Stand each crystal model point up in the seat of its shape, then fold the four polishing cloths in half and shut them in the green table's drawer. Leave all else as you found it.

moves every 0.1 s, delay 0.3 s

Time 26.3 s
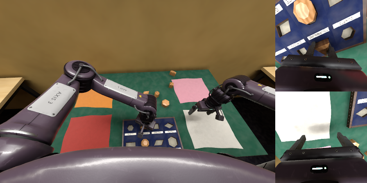C554 R599652314500600500400500500110e628555252 L511669297500600500411500545039e448563311 E500554

hold
hold
hold
L499500499500500500513
hold
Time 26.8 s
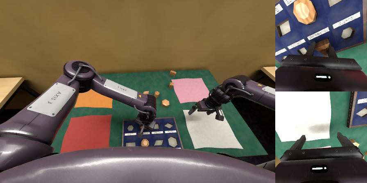C554 R599652314500600500400500500110e628555252 L511669297500600500411500545039e448563311 E500554

hold
hold
hold
hold
hold
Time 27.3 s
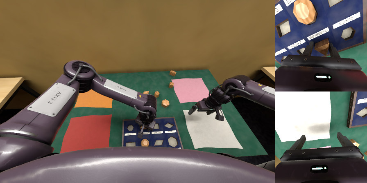C554 R599652314500600500400500500110e628555252 L511669297500600500411500545052e448563311 E500554

hold
R497499501500499500500 L499491499
R494499503500497500500 L499482499
R490498505500494500500 L498473500
R487498507500492500495 L496466500
R483499509500491500500 L490465500500499500500
R481499510501490500492 L482471502e482480501
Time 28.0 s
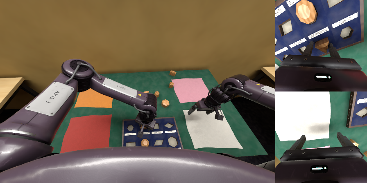C554 R598653315500600500400500498110e628555254 L511665297500600500411500545052e447561312 E500554

R480499511501489499500 L470481504500499500500e473484499
R480498512500488499497 L461489506500498500500e462490496
R480498512500488500500 L455494507500498500500e457492493
R479499512500489500500 L453497507500498500500e457493490
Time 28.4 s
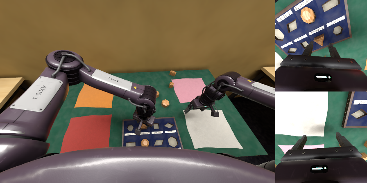C554 R591652319499600500401499484102e626557260 L506651298500600500411500545052e440553312 E500554

R480499511500489500500 L453498506500498500500e456493486
R480499511500488500495 L454497507500498500500
R480499511500488500500 L453497507500498501500
R480498512501488500497 L453497507500497501500
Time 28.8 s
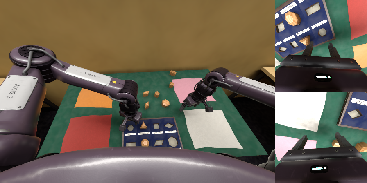C554 R583652325500600500406500467099e623558268 L488648301500600500409500542052e421549309 E500554

R480499512501488500500 L453498507500497500500
R480499512500489500497 L453497507500498500500e462494469
R480499511500489500500 L453497508500498500500e467495468
R480499511500488500500 L453497508500498500500e469496466
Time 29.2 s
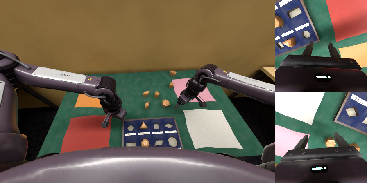C554 R575652330500600500414500450091e619559276 L468647305500600500408500538052e401546299 E500554

R481499511500488500500 L453497507500498501500
R481499512500489500495e483496519 L454497507500497501500
R482501511501490500500e483496518 L454498507
R484502510501490500500e484498516 L454498507500498500500
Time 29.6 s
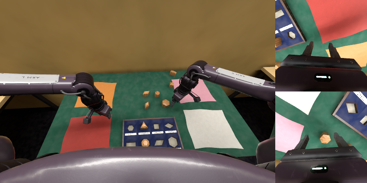C554 R566652336500600500424500435088e613560284 L447646308501600500407500536052e385544284 E500554

R487504507500492500500 L456497507500498500500
R491505505500494500500 L461497506500498501500
R495506503 L471497504500498501500
R498505501501498500500 L481498503
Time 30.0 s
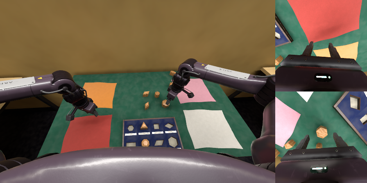C554 R558653341500600500436500423083e607559291 L427645312500600500405500532052e375545268 E500554

R500503500 L491499501
hold
L501499499
hold
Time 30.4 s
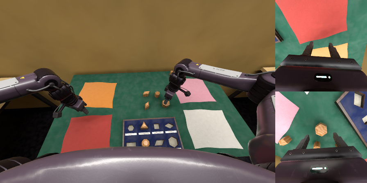C554 R555655343500600500441500419083e604560294 L413644314500600500405500530052e372547260 E500554

hold
hold
R501499498 L501499499
L502499499
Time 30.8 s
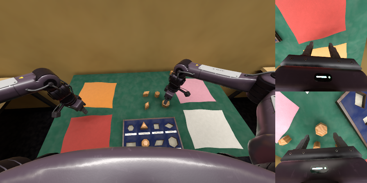C554 R555656343500600500441501419083e604560294 L412644315500600500405500530052e372547260 E500554

hold
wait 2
R500504499
R500510499500500500495
R501517498
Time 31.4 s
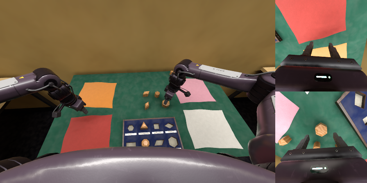C554 R555656343500600500441501419083e604560294 L413644315500600500405500530052e372547260 E500554

R501523499500500501492
R501526499
R501525499
R500519499500500500500
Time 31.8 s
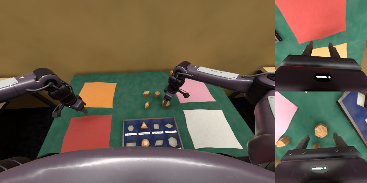C554 R555660343501600500441501419083e603562294 L413644315500600500405500530052e372547260 E500554

R500512499
R500505499
R501501499
hold
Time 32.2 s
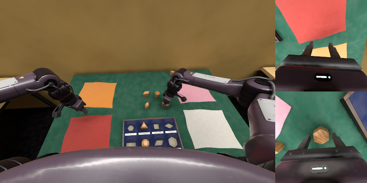C554 R555671343500600500441500419075e601568295 L413644315500600500405500530052e372547260 E500554

hold
R501499499500499500495
hold
hold
hold
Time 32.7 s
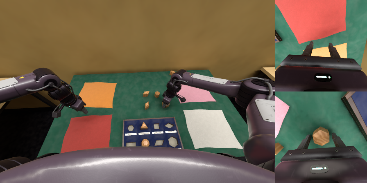C554 R556672343500600500441500419075e600568295 L413644315500600500405500530052e372547260 E500554

R500500499500501500495
hold
R500499498500500500495
hold
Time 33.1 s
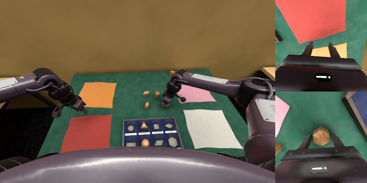C554 R556672343500600500442500419070e600568295 L413644315500600500405500530052e372547260 E500554

R501499499500500500495
hold
R501500499500500500495
hold
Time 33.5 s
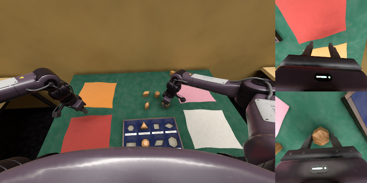C554 R555672343500600499441500419060e600568295 L413644315500600500405500530052e372547260 E500554

R500500499500500500495
hold
R500500499500500501495
hold
R501500499500500500504
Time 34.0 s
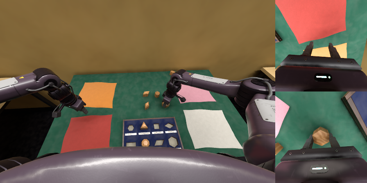C554 R556672343500600499441500419051e600568295 L413644315500600500405500530052e372547260 E500554

hold
hold
R501492499
R501484499
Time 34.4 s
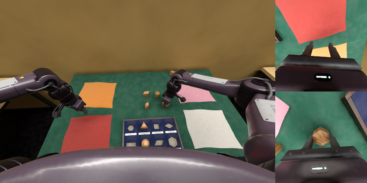C554 R556672343500600499441499419051e600568295 L413644315500600500405500530052e372547260 E500554

R500474497
R500467493500499500500e509483497
R501470485
R501478475500499500500
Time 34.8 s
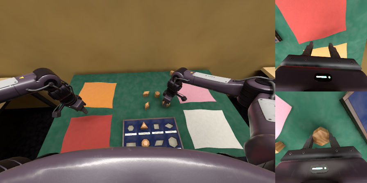C554 R556668343500600499441499419051e601567294 L413644315500600500405500530052e372547260 E500554

R501488464500498500500
R501495457500497500500
R501499453500497500500
R500500453499497500500
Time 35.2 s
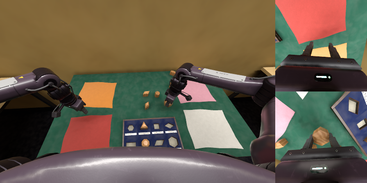C554 R556656335500600500442500418051e607561291 L413644315500600500405500530052e372547260 E500554

R500500452499497500500e514498483
R501500453500497500500e514497482
R501499453500496501500
R500500452
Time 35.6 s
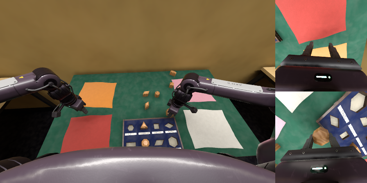C554 R555656315500600500446500416051e615561282 L413644315500600500405500530052e372547260 E500554

R500500453500497500500
R501501454500496500500
R501503458499497500500
R500506465499498500500
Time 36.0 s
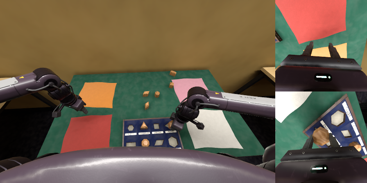C554 R555656294500600500450500413051e621561273 L413644315500600500405500530052e372547261 E500554

R500511476
R500515487500499500500
R501514494
R501510498e498501503
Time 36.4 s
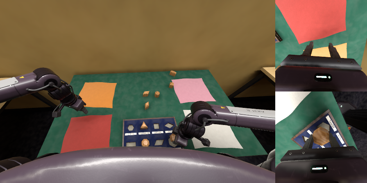C554 R555658277500600499454499411051e624563267 L413644315500600500405500530052e372547261 E500554

hold
hold
hold
R500500499
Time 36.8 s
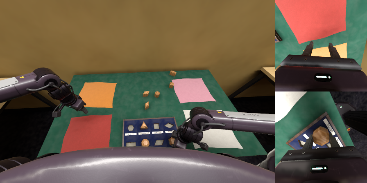C554 R556664275500600499455499411051e624565266 L413644315500600500405500530052e372547261 E500554

R500501499
R500502499
R500503499
R500504499
R501504499
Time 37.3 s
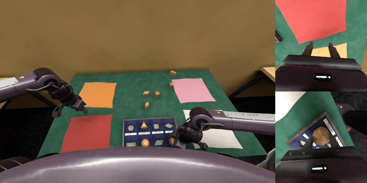C554 R555664275500600499455499411051e624565266 L413644315500600500405500530052e372547261 E500554

R501504499
R500504499
R500504499
R500504499
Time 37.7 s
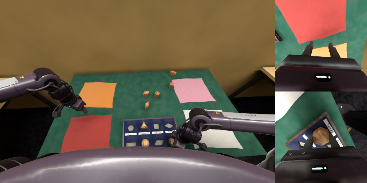C554 R556666275500600499455499411051e624565266 L413644315500600500405500530052e372547261 E500554

R500504499
R501503499
R501503499
R500503499
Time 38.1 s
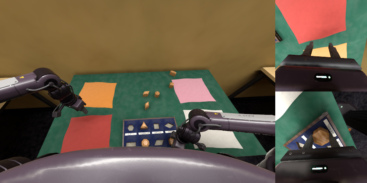C554 R555668275500600499455499411051e623566267 L413644315500600500405500530052e372547261 E500554

R500500499
hold
hold
hold
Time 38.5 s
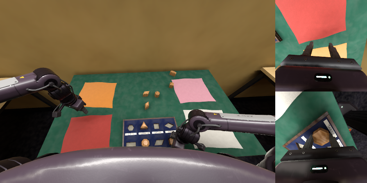C554 R556669275500600499455499411051e623567267 L413644315500600500405500530052e372547261 E500554

hold
hold
R500500499500500500513
hold
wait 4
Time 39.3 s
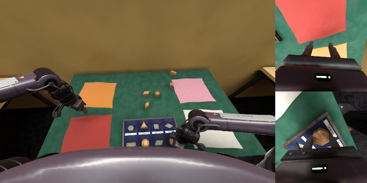C554 R556669275500600499455499411051e623567267 L413644315500600500405500530052e372547261 E500554

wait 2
R501491499
R501482500
R500472501
R499466503
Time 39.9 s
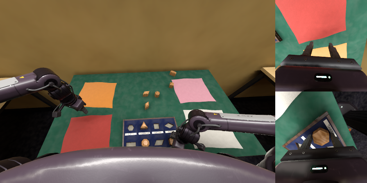C554 R555669275500600499455499411064e623567267 L413644315500600500405500530052e372547261 E500554

R498469512
R497477523
R495487534500501500500
R493494542
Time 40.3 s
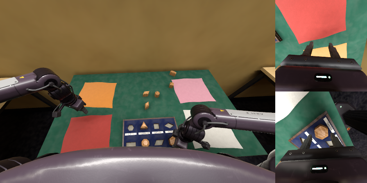C554 R555657276500600499455499411064e624563266 L413644315500600500405500530052e372547261 E500554

R492498546e483492530
R492499547e482487531
R493499548e482491527
R493499546501501500500e480490526
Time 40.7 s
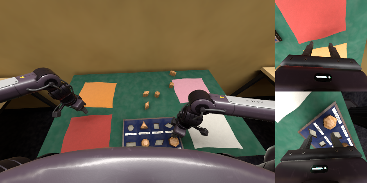C554 R553651290500600499454499411064e621561273 L413644315500600500405500530052e372547261 E500554

R492499546e478490526
R493499547
R493499547
R493499547
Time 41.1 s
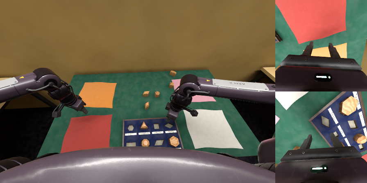C554 R550650311500600499453499412064e613556285 L413644315500600500405500530052e372547260 E500554

R493499547
R493500546501501500500
R492500546
R493500545e465499520
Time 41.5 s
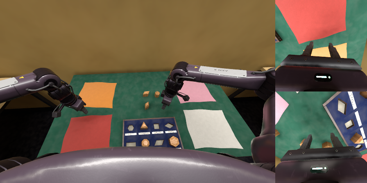C554 R546650333500600499453499412064e603555295 L413644315500600500405500530052e372547260 E500554

R494503540
R495506533
R498510520
R500510509
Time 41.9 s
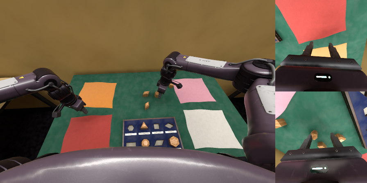C554 R543651354500600499452499412064e590555304 L413644315500600500405500530052e372547260 E500554

R501506501
hold
R501500499
hold
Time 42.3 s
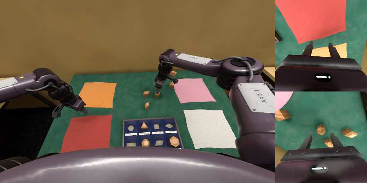C554 R541655364500600500452500412064e580557307 L413644314500600500405500530052e372547260 E500554

hold
R501504499500500500497
R501510498500500500495
R501517498
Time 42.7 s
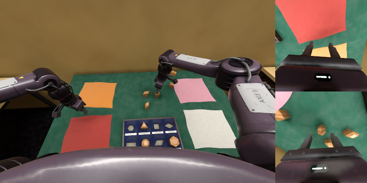C554 R541655365500600500452500412064e580558308 L413644315500600500405500530052e372547260 E500554

R501523498
R501526498
R501525498
R500519498
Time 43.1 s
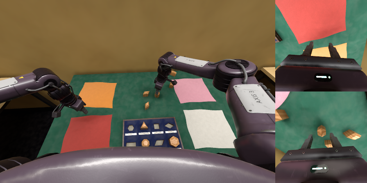C554 R541660364500600500452500412059e579560308 L413644315500600500405500530052e372547260 E500554

R501513498
hold
R501501499
R501499499
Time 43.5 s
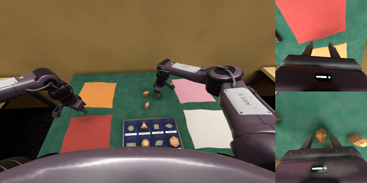C554 R541671364500600500452500412059e575566307 L413644314500600500405500530052e372547260 E500554

hold
R501499499500500500495
hold
R501499498
hold
